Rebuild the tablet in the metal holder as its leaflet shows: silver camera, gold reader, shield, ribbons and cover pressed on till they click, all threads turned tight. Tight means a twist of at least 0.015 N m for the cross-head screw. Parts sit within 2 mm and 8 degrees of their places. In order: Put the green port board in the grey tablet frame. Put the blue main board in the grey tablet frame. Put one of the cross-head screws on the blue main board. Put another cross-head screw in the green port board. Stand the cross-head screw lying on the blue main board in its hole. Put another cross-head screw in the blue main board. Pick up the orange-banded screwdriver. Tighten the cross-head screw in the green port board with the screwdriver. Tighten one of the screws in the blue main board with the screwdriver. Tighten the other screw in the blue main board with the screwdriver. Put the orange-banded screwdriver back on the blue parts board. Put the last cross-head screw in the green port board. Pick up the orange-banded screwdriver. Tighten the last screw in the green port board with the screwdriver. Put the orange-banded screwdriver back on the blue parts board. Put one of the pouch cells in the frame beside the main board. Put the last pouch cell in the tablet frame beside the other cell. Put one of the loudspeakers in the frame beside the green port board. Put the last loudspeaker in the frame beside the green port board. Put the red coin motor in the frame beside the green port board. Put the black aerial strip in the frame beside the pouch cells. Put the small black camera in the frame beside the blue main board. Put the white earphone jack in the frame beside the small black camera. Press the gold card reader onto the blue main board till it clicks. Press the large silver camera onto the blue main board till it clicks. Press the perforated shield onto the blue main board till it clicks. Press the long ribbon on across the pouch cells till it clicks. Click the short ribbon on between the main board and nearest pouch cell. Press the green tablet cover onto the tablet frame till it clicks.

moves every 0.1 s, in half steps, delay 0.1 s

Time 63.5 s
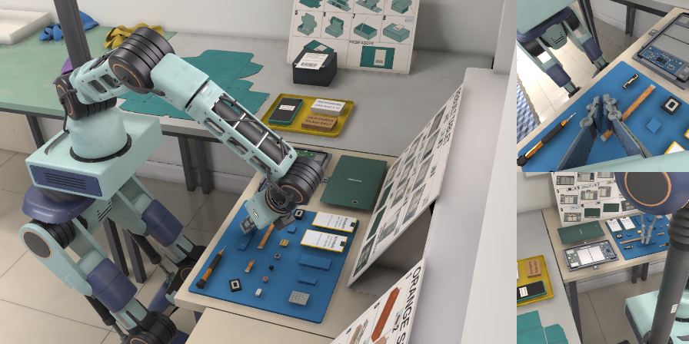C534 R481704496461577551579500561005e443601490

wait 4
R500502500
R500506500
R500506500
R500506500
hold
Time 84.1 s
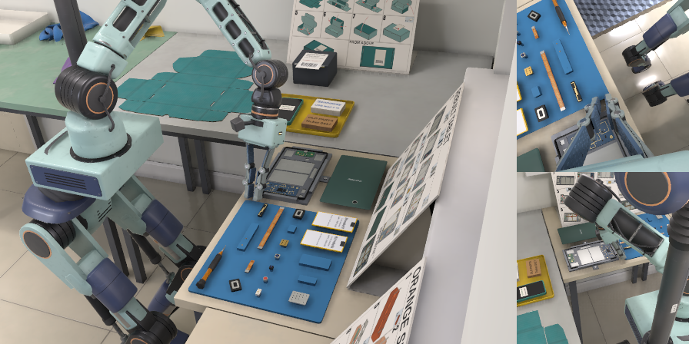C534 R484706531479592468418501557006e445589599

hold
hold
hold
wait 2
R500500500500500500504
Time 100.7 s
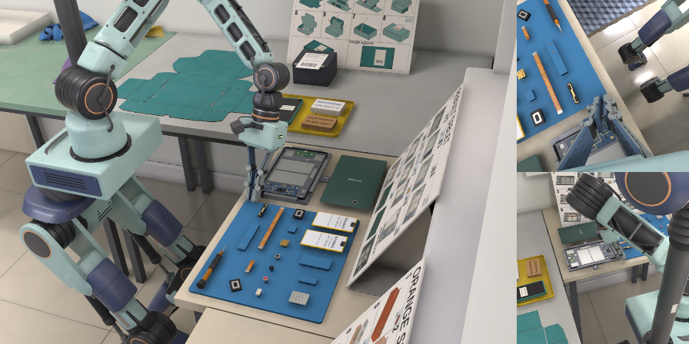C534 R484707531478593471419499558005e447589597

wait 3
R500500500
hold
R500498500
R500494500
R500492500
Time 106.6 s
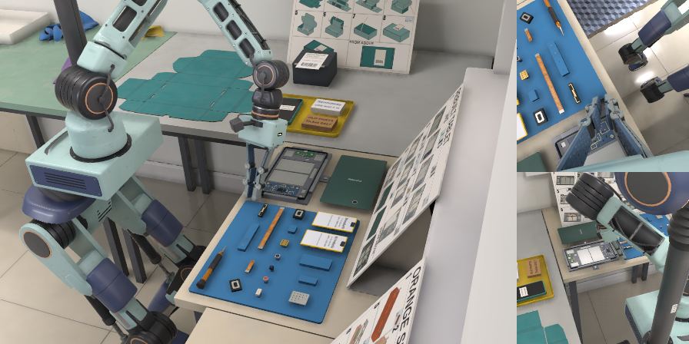C534 R484706531479593471419500558010e446588598

hold
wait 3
R500500500500500500506
hold
hold
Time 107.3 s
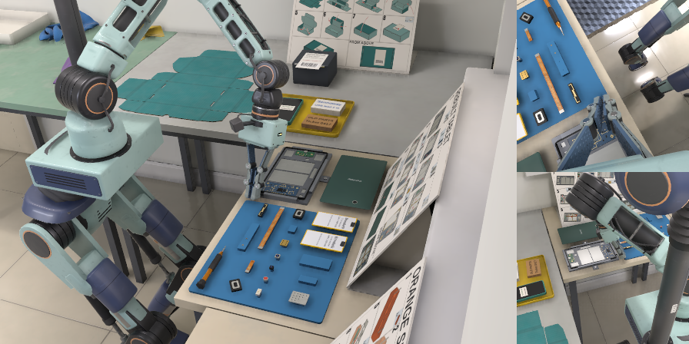C534 R484706531479593471419500558007e446588598

hold
R500500500500500500497
hold
hold
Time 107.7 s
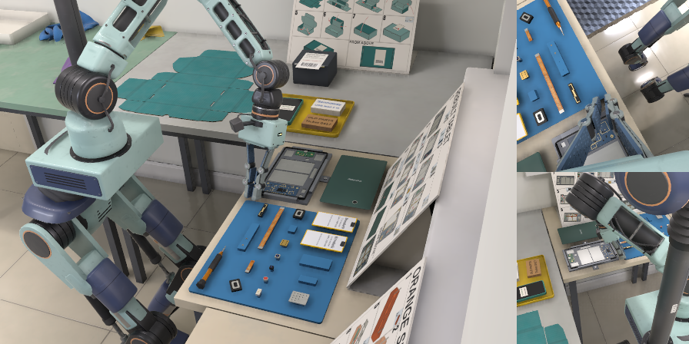C534 R484706531479593471419500558005e446588598

hold
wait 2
R500500500500500500506
hold
hold
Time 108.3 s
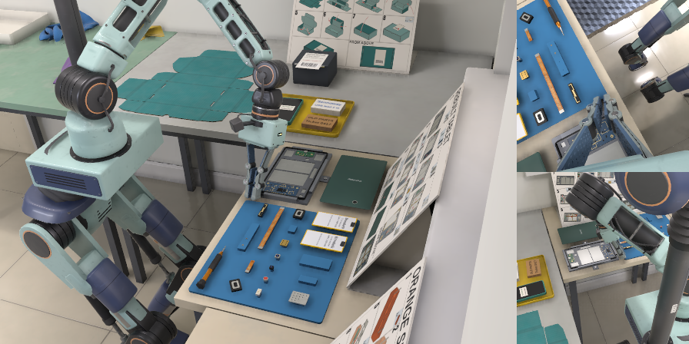C534 R484706531479593471419500558010e446588598

hold
R500500500500500500497
hold
hold
hold
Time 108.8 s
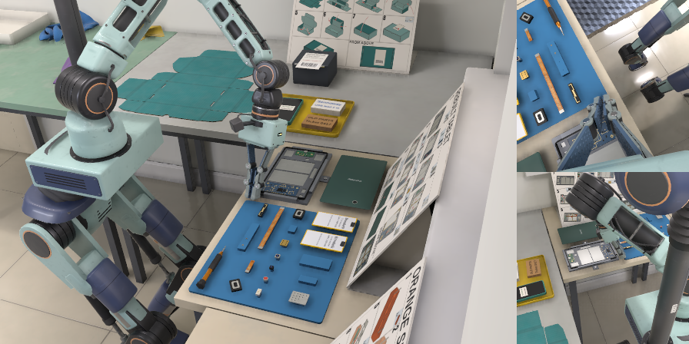C534 R484706531479593471419500558004e446588598

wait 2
R500500500497500501500
R500502500
R500506500
R500508500
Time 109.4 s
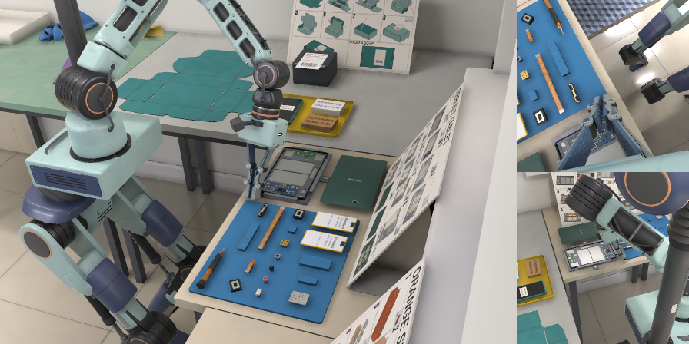C534 R484706531478593469419500558005e446589598

R500506500
R500504500
R500506500
R500506500
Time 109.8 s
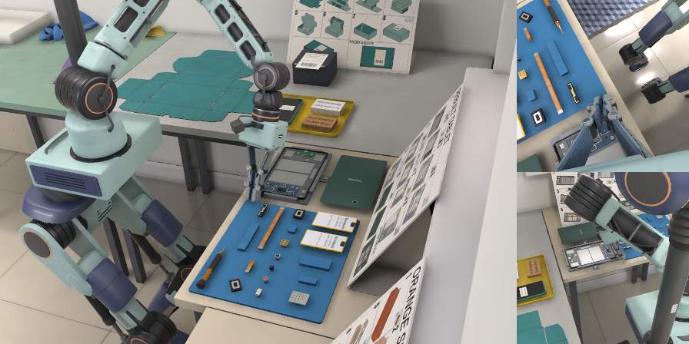C534 R484707531478593469419500558004e446589598

R500508500
R500510500
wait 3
R500506500
hold
R500504500
R500502500
R500500500
hold
R500496500
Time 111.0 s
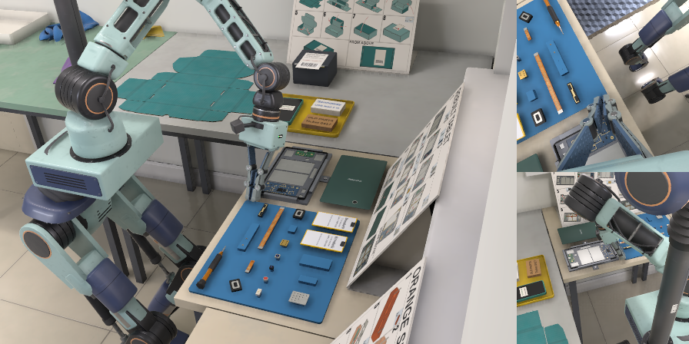C534 R484707531478593469419500558004e446589598

R500494500
R500492500
hold
hold
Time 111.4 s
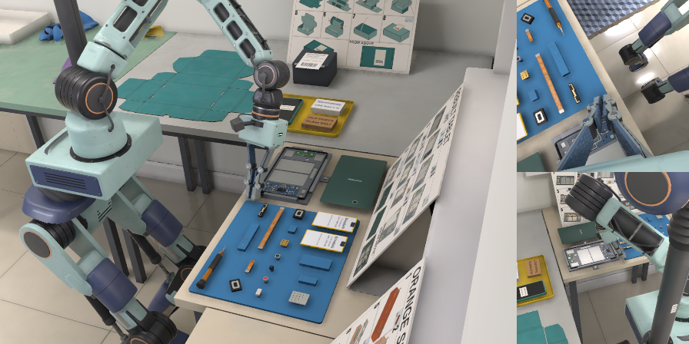C534 R484706531478593469419500558005e446589598

hold
R500500500500500500506
hold
hold
hold
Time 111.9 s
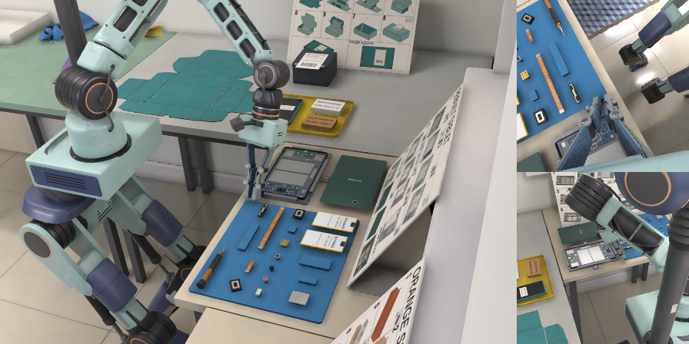C534 R484706531478593469419500558010e446589598

R500500500500500500497
hold
hold
hold
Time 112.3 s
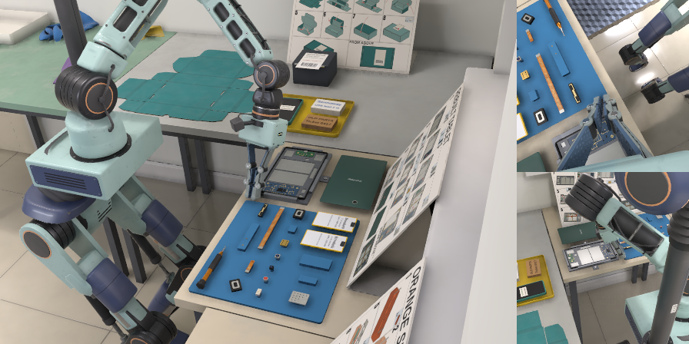C534 R484706531478593469419500558005e446589598

hold
hold
R500500500500500500506
hold
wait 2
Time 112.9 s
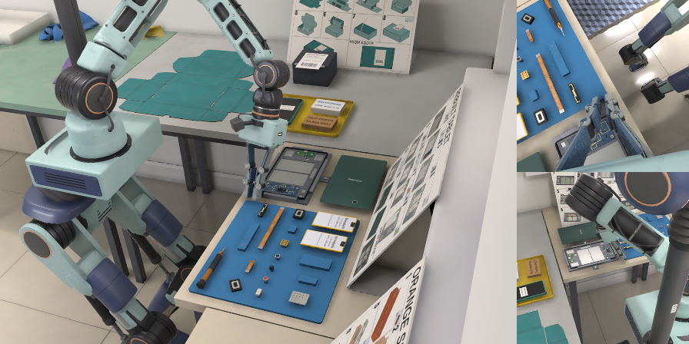C534 R484706531478593469419500558011e446589598

R500500500500500500497
hold
hold
hold
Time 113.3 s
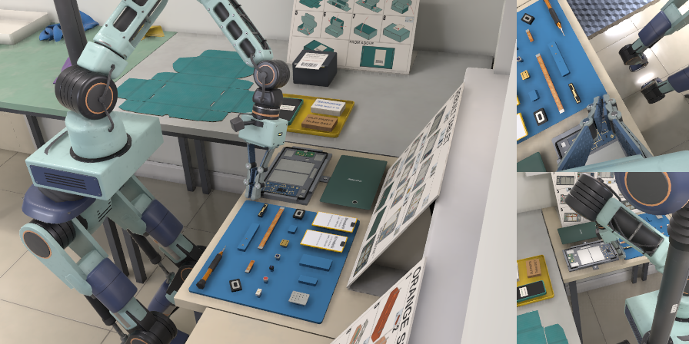C534 R484706531478593469419500558005e446588598

hold
hold
R500500500500500500505
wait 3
R500500500500500500497
hold
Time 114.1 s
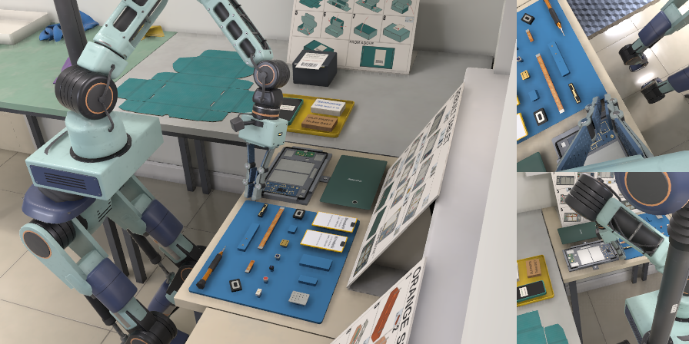C534 R484706531478593469419500558010e446588598

hold
hold
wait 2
R500500500500500500507
hold
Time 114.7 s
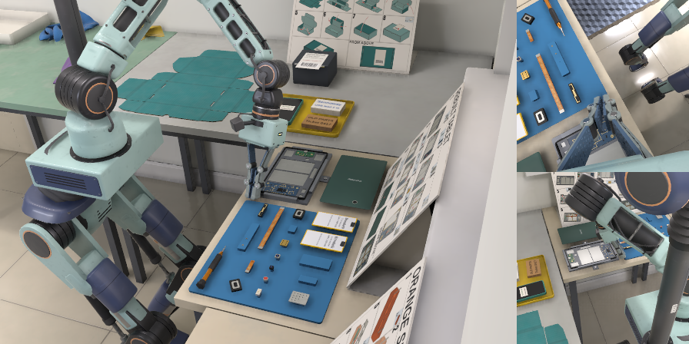C534 R484706531478593469419500558004e446588598

hold
hold
R500500500500500500497
hold
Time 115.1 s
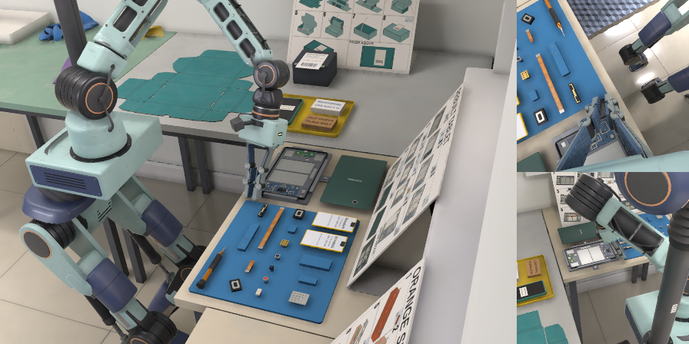C534 R484706531478593469419500558009e446588598

hold
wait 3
R500500500500500500505
hold
hold
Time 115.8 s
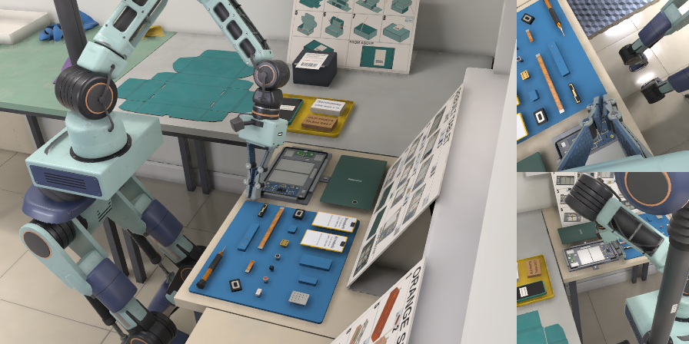C534 R484706531478593469419500558010e446588598

hold
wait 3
R500500500500500500503
R500500500500500500503
R500500500500500500495
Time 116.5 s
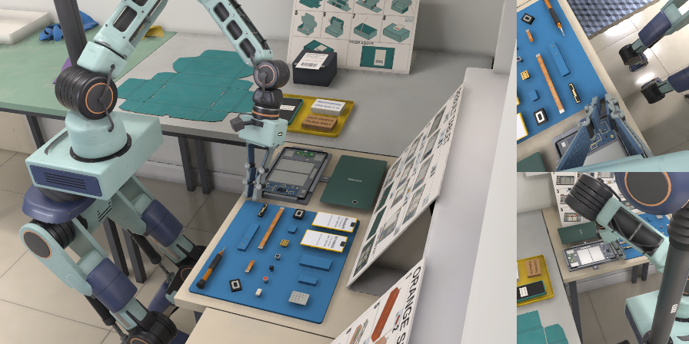C534 R484706531478593469419500558013e446588598

hold
hold
hold
hold
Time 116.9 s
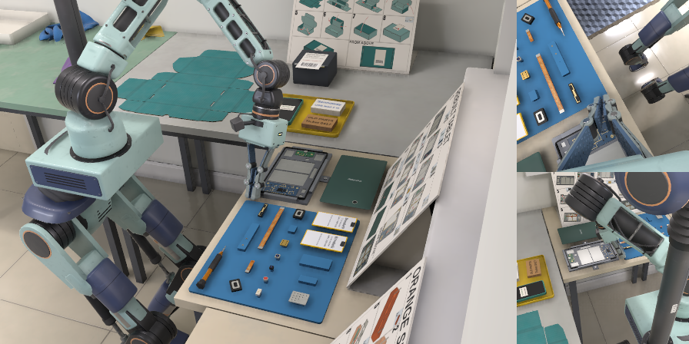C534 R484706531478593469419500558004e446588598

hold
hold
R500500500500500500506
hold
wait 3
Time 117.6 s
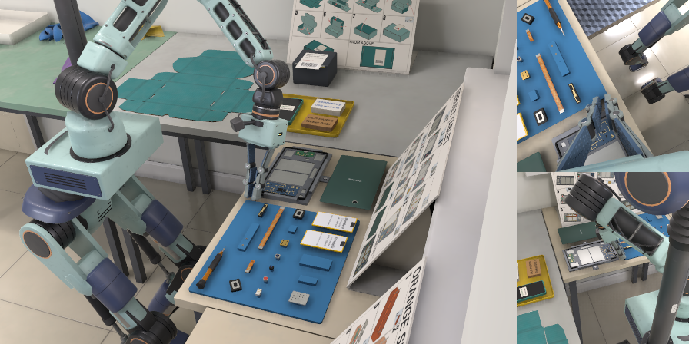C534 R484706531478593469419500558009e446588598

hold
hold
R500500500500500500503
R500500500500500500503
R500500500500500500496
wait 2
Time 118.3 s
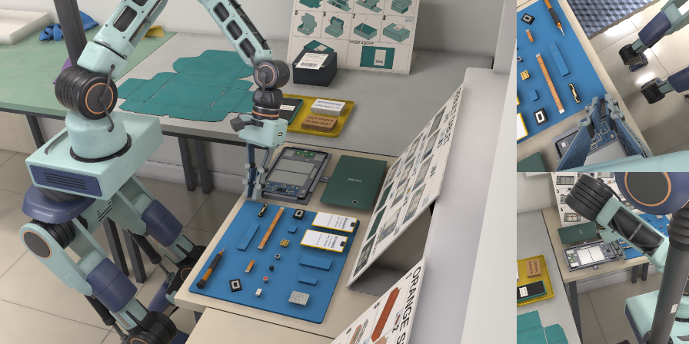C534 R484706531478593469419500558004e446588598

hold
hold
R500500500500500500506
hold
hold
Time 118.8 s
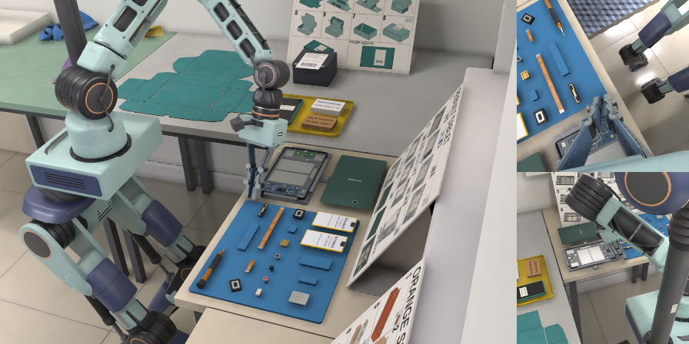C534 R484706531478593469419500558009e446588598

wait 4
R500500500500500500503
R500500500500500500503
R500500500500500500503
R500500500500500500495
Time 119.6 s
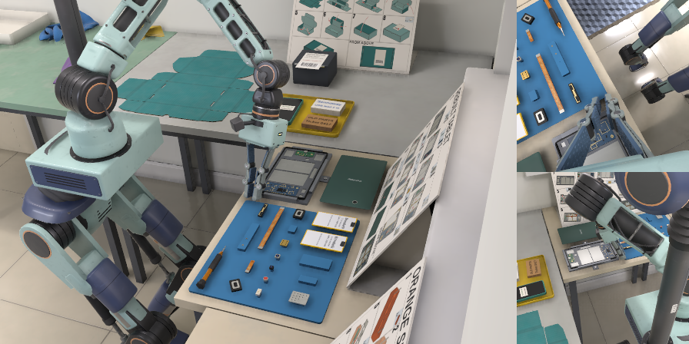C534 R484706531478593469419500558012e446588598

hold
hold
hold
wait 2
R500500500500500500506
